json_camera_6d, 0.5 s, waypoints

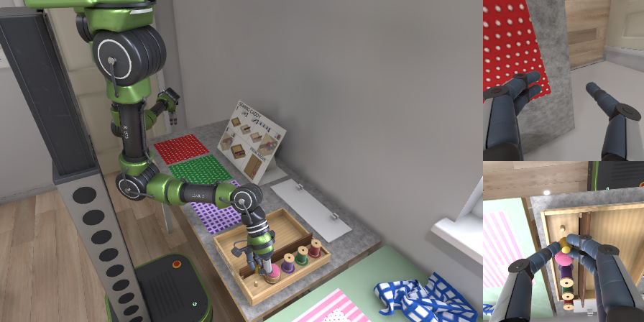R 51 319 829, 0 83 56, -52 -48 71, 8, tips 0 -12 145, 12 13 147, -12 12 147. L -408 -257 1641, -12 57 81, -27 -81 53, 69, tips 0 44 146, 12 -43 146, -12 -43 146. Base. Camera 837, 0 -83 -56
{"right": {"position": [0.051, 0.319, 0.829], "rotation": [-0.854, 0.288, -0.433, -0.520, -0.479, 0.708], "gripper": 0.008, "thumb": [0.000, -0.012, 0.145], "index": [0.012, 0.013, 0.147], "middle": [-0.012, 0.012, 0.147]}, "left": {"position": [-0.408, -0.257, 1.641], "rotation": [-0.955, 0.160, -0.251, -0.273, -0.806, 0.525], "gripper": 0.069, "thumb": [0.000, 0.044, 0.146], "index": [0.012, -0.043, 0.146], "middle": [-0.012, -0.043, 0.146]}, "base": [0.000, 0.000, 0.000]}

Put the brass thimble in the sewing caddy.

{"right": {"position": [0.047, 0.351, 0.844], "rotation": [-0.868, 0.274, -0.415, -0.497, -0.486, 0.719], "gripper": 0.000, "thumb": [0.000, -0.007, 0.143], "index": [0.012, 0.008, 0.145], "middle": [-0.012, 0.009, 0.145]}, "left": {"position": [-0.408, -0.257, 1.642], "rotation": [-0.955, 0.160, -0.251, -0.273, -0.807, 0.524], "gripper": 0.070, "thumb": [0.000, 0.044, 0.145], "index": [0.012, -0.043, 0.146], "middle": [-0.012, -0.043, 0.146]}, "base": [0.000, 0.000, 0.000]}
